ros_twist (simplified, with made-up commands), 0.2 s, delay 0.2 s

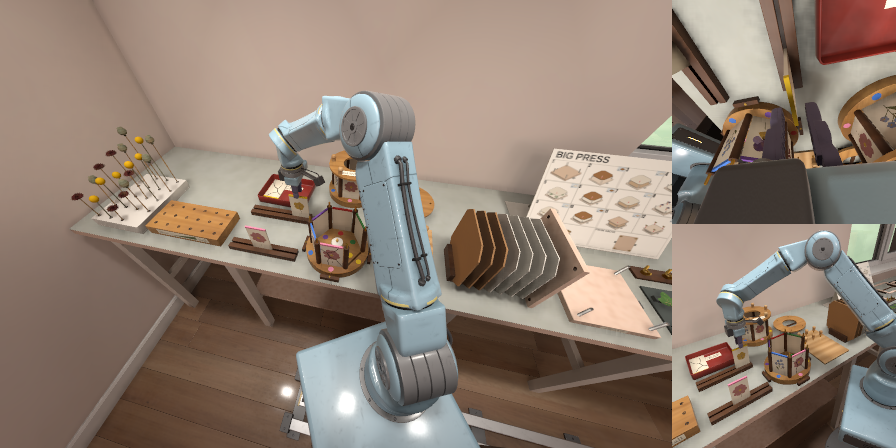R 616 106 939, 0 0 -100, 86 -51 0, 22. Base. Head -18 49. Camera 15 161 1457, 63 -20 -75, -31 -95 0

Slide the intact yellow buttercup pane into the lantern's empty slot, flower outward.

twist: {linear: {x: 0.016, y: -0.012, z: -0.039}, angular: {x: 0.00, y: 0.00, z: 0.00}}
gripper: {position: 0.022}
cmd_vel: {linear: {x: 0.000, y: 0.000}, angular: {z: 0.00}}
head: {pan: 0.00, tilt: 0.00}
